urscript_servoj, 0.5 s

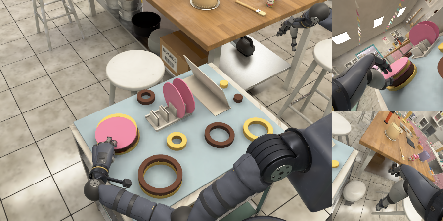R joints 85 43 -70 87 -119 79 -138, 660 -230 262, 0 0 -100, 100 0 0, 96, tips 15 -12 123, 21 106 124, 4 106 125, -13 107 122, -28 104 102. L joints -5 44 43 64 114 -71 -84, 453 612 88, 66 -26 -71, -66 26 -71, 15, tips 15 -32 124, 24 -62 126, 6 -62 125, -10 -41 65, -22 -39 59. Torso joints 685. Base. Camera -323 652 1128, 64 -21 -74, -31 -95 0
servoj([1.4842, 0.7429, -1.2161, 1.5209, -2.0856, 1.3796, -2.4098]) # right
rq_move(0) # right
set_thumb([0.015, -0.012, 0.123]) # right
set_index([0.021, 0.106, 0.124]) # right
set_middle([0.004, 0.106, 0.125]) # right
set_ring([-0.013, 0.107, 0.122]) # right
set_little([-0.028, 0.104, 0.102]) # right
servoj([-0.0832, 0.7622, 0.7555, 1.1087, 1.9964, -1.2399, -1.4711]) # left
rq_move(214) # left
set_thumb([0.015, -0.032, 0.124]) # left
set_index([0.024, -0.062, 0.126]) # left
set_middle([0.006, -0.062, 0.125]) # left
set_ring([-0.010, -0.041, 0.065]) # left
set_little([-0.022, -0.039, 0.059]) # left
set_torso([0.685])
set_base([0.000, 0.000, 0.0000])

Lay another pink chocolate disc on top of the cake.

servoj([1.4843, 0.7434, -1.2160, 1.5219, -2.0857, 1.3799, -2.4094]) # right
servoj([-0.0116, 0.7629, 0.6909, 1.0999, 1.9671, -1.2024, -1.4539]) # left
rq_move(215) # left
set_thumb([0.015, -0.031, 0.124]) # left
set_index([0.024, -0.061, 0.126]) # left
set_ring([-0.010, -0.040, 0.066]) # left
set_little([-0.021, -0.039, 0.059]) # left
set_base([0.000, 0.000, -0.0001])
